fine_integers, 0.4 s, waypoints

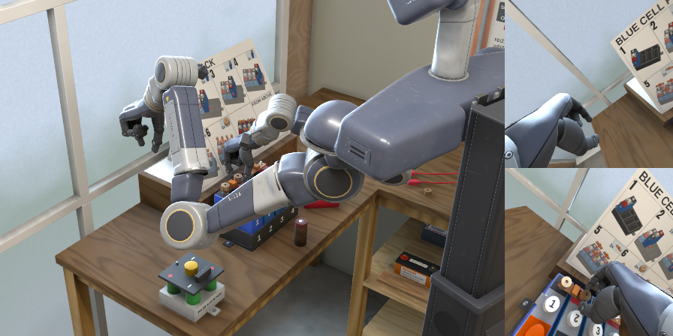R 552 84 147, 0 0 -100, 96 28 0, 13, tips 16 27 124, 16 66 126, 7 44 70, -10 42 62, -21 40 56. L 547 334 324, 0 0 -100, -97 -26 0, 14, tips 15 -26 125, 15 -67 125, 6 -44 74, -10 -40 66, -22 -39 59. Base. Camera -666 954 1085, 68 -51 -52, -60 -80 1
55224,8402,14710,-18802,-25154,-28,1278,1559,2737,12444,1639,6581,12588,693,4448,7014,-966,4189,6204,-2093,4047,5585,54654,33397,32380,-24909,19088,-46,1376,1541,-2648,12465,1529,-6691,12520,648,-4358,7413,-969,-3998,6582,-2151,-3878,5943,0,0,0

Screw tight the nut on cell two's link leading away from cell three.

55240,8384,14725,-18826,-25131,-32,0,343,3793,12358,2771,5543,12450,692,4441,6928,-972,4182,6172,-2092,4054,5539,54655,33394,32376,-24907,19086,-41,1373,1552,-2628,12468,1511,-6683,12515,644,-4364,7379,-972,-4016,6570,-2112,-3879,5873,6,-13,-2
